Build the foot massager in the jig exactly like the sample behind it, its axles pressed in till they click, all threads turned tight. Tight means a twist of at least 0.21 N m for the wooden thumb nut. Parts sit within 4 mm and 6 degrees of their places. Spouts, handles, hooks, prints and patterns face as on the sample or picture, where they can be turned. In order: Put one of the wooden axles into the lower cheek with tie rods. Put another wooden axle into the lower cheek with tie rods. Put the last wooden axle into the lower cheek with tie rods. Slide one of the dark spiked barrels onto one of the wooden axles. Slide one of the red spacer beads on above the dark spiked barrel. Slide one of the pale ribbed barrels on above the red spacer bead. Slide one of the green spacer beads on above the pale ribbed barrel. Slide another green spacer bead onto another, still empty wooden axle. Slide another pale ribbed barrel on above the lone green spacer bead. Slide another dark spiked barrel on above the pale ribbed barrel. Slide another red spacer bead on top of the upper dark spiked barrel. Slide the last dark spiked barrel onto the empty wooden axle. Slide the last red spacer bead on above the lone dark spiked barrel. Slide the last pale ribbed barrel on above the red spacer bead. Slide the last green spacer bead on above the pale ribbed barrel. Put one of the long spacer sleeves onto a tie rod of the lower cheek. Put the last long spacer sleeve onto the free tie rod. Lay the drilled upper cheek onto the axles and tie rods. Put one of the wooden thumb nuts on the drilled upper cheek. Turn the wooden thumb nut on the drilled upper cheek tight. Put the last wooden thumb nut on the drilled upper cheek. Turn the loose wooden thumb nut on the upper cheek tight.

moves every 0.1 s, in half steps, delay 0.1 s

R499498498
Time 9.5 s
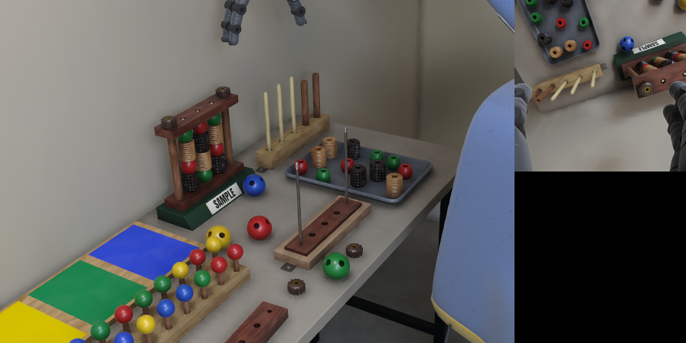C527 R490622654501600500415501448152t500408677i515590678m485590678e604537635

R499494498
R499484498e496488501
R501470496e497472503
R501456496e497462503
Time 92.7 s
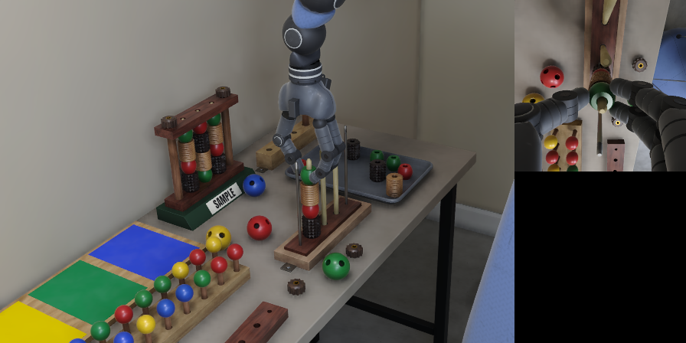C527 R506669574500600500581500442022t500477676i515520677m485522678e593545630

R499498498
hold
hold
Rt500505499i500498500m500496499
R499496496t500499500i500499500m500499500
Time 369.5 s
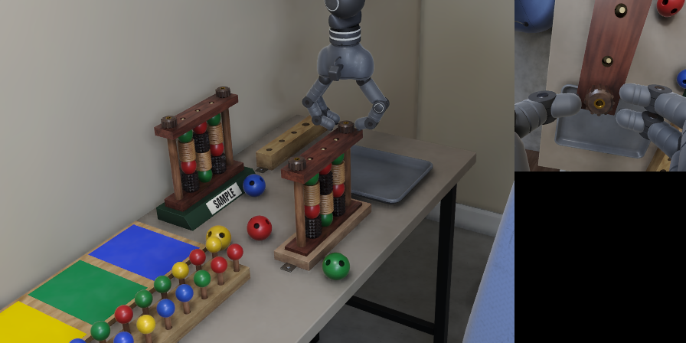C527 R527661602500600501410500543039t500469658i515530661m485529661e626547639

R501496496
R501492498
R501490498500486500500
R499494498500450500500e503492495
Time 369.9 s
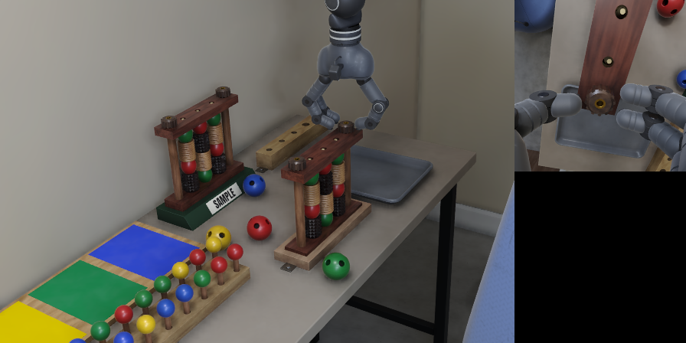C527 R527661602500600501410500543038t500469658i515530660m485529660e626547639

R499498498502420499500
R499498496502410499500e501492496
R499498498500410500500
R499498498500408500500e503494495
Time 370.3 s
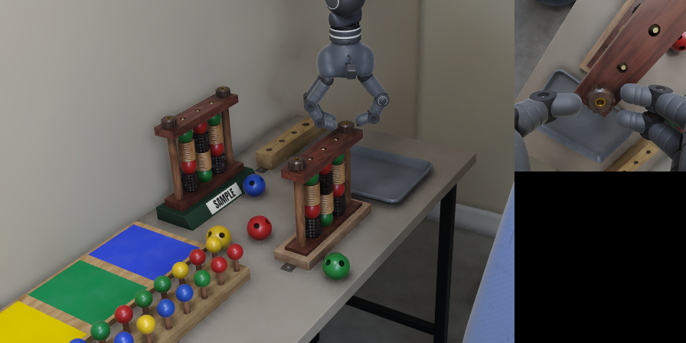C527 R527661602500600501400500494038t500469658i515530660m485529660e626544638

R499500498502410499500
R499500496502410499500e498492494
R499502496502422499500
R499500498500458500500
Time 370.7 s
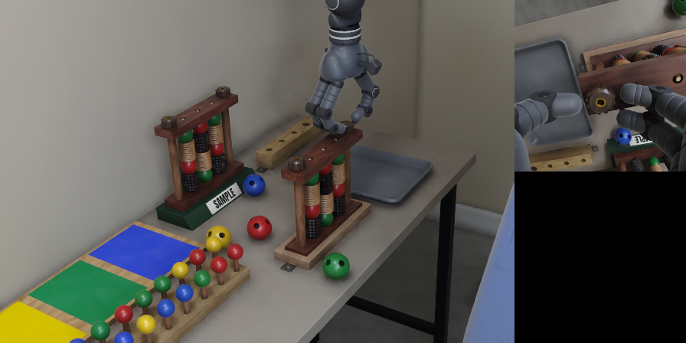C527 R527661602500600501421500438038t500469658i515530660m485529660e626542636

R499498498
hold
hold
R501496496
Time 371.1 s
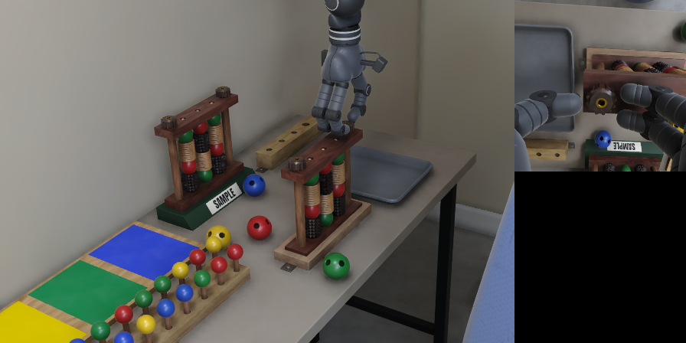C527 R527661602500600500441500419038t500469658i515530660m485529660e626542636

R503496495
hold
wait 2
Rt500505500i500495500m500495500
hold
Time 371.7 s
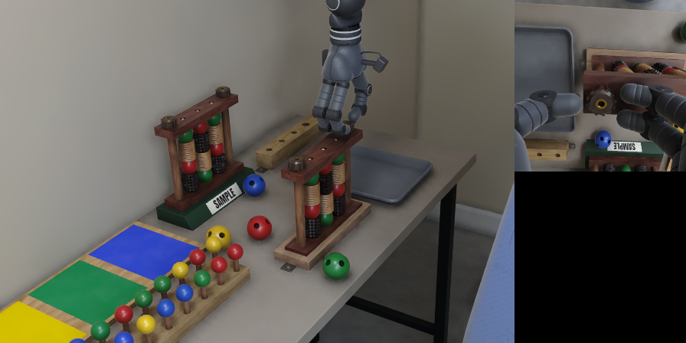C527 R527661602500600500441500419038t500469658i515530660m485529660e626542636

Ri500495500m500495500
Rt500502500i500495500m500495500
Rt500502500i500495500m500495500
Rt500503500i500495500m500495500
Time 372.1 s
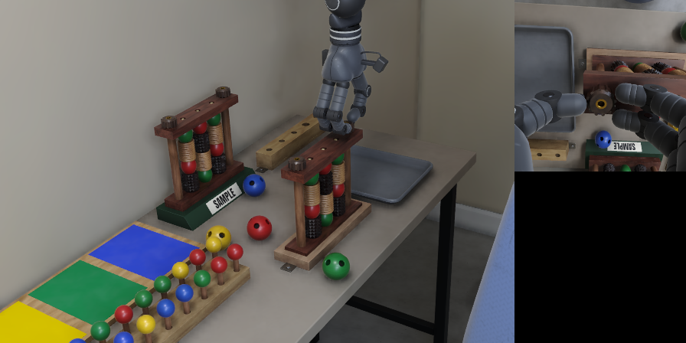C527 R527661602500600500441500419027t500474658i515524660m485523660e626542636

Rt500503500i500495500m500495500
Rt500499500i500500499m500499500
Rt500506497i500494497m500495497
Rt500513493i500489494m500489494
Rt500516491i500486493m500486493
Rt500517490i500484492m500485492
hold
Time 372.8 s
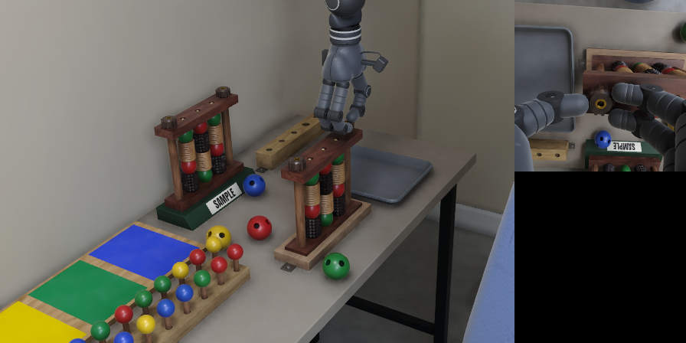C527 R527661602500600500441500419021t500476658i515521660m485520660e626542636

hold
R499498498502516499500
R499498498500542500500e501504504
R501498498500544500500
R501500498500524500500t500517491m500482490
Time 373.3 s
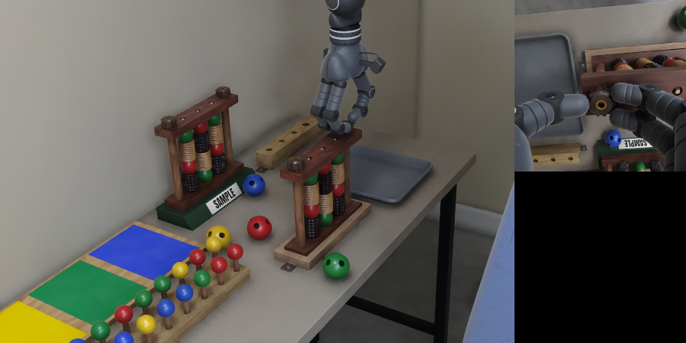C527 R527661602500600500427500431021t500477658i515520661m485522661e626542636

hold
R500500500500504500500
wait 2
Rt500514493i500488493m500484492
Rt500506497i500495497m500493497
Rt500499500i500501500m500501500
Rt500498500i500502500m500502500
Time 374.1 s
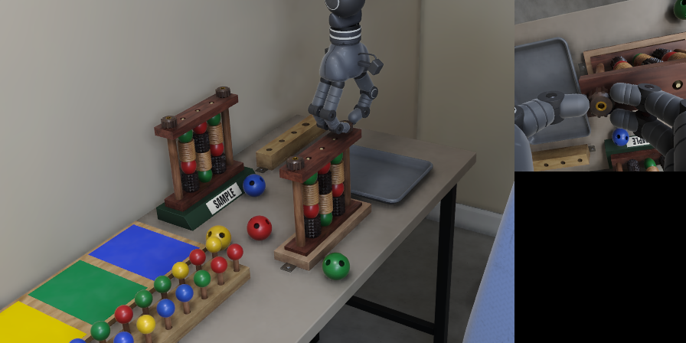C527 R527661602500600501423500436021t500477658i515519661m485522661e626542637

Rt500496500i500504500m500503500
Rt500495500i500505500m500504500
R499498496t500494501i500510500m500507500
Ri500509500m500505500
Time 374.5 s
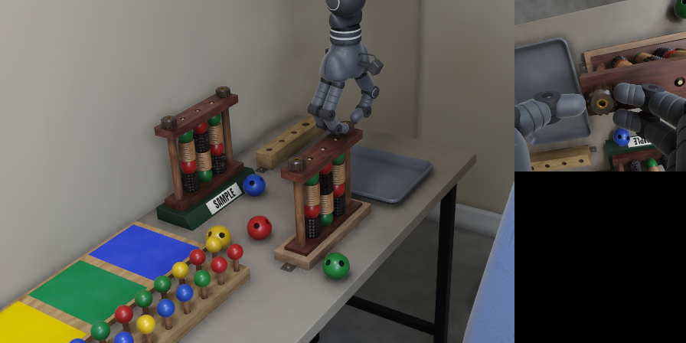C527 R527661602500600501423500436030t500473658i515524660m485526661e626542637

Ri500504500
Rm500500499
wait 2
R499498498500498500500
R499498498500468500500
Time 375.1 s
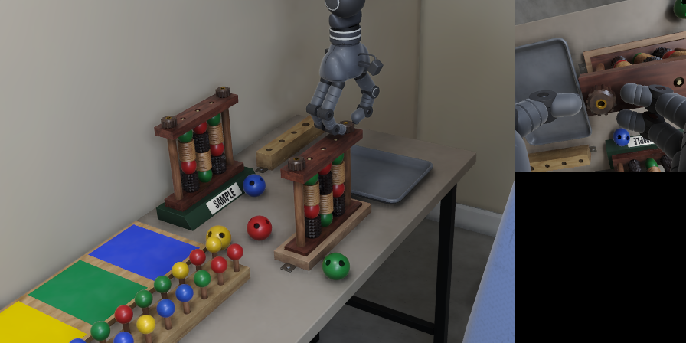C527 R527661602500600501423500436038t500469658i515530660m485529660e626542637

R499496498502430499500e503496497
R499496496502430499500
R501496496500466500500
R501498498500492500500
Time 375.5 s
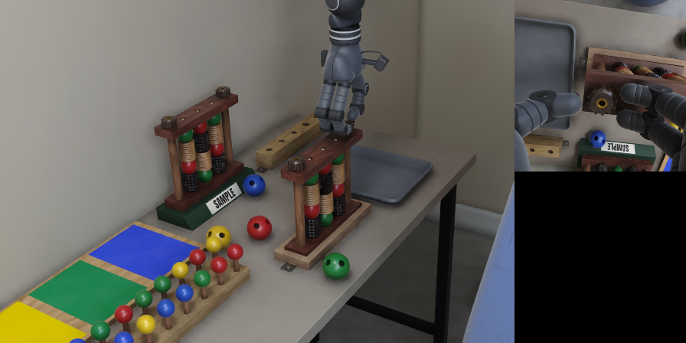C527 R527661602500600501447501415038t500469658i515530660m485529660e626541636

hold
hold
Rt500506500i500495500m500495500
hold
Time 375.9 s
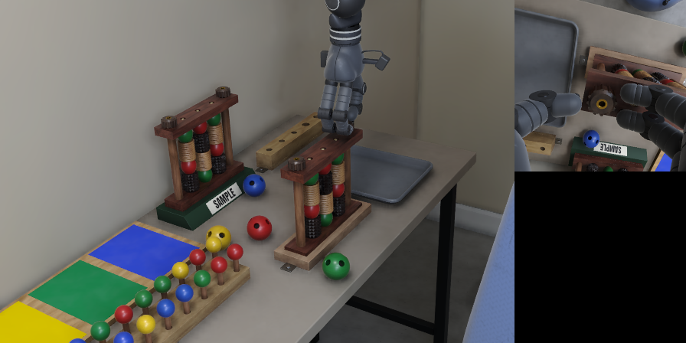C527 R527661602500600501455501411038t500469658i515529660m485529660e626541636

Ri500495500m500495500
Rt500502500i500495500m500495500
Rt500502500i500495500m500495500
Rt500502500i500495500m500495500
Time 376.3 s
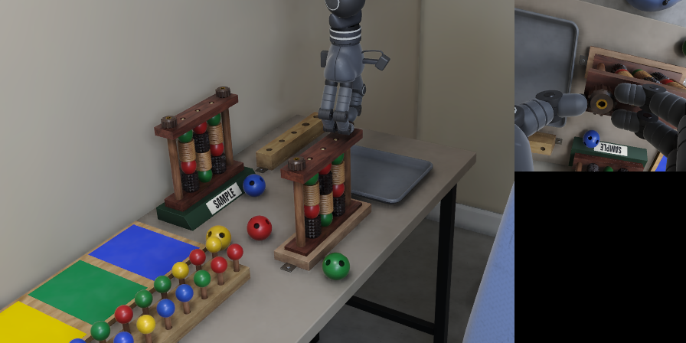C527 R527661602500600501455501411025t500475659i515523660m485522660e626541636

Rt500503500i500495500m500495500
Rt500504500i500500499m500500499
Rt500503498i500496498m500497498
Rt500509494i500491495m500491495
Rt500515491i500484492m500485493
Rt500516490i500483491m500484492
Rt500518490i500482491m500483492
hold
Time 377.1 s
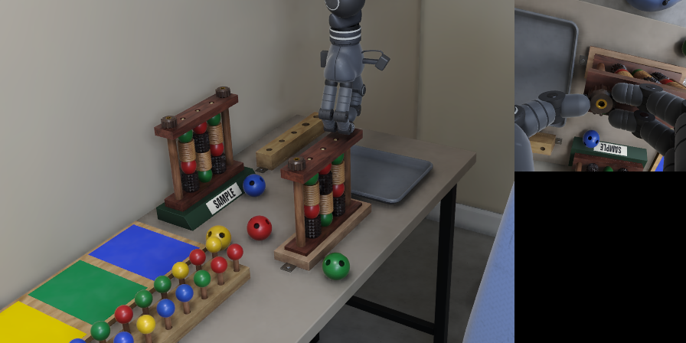C527 R527661602500600501455501411020t500478658i515521661m485520660e626541636

hold
Rm500483491
R499502498
R499508498
R499512498500514500500
R499512498500540500500e498510507
R499508498500546500500
R499502498500528500500
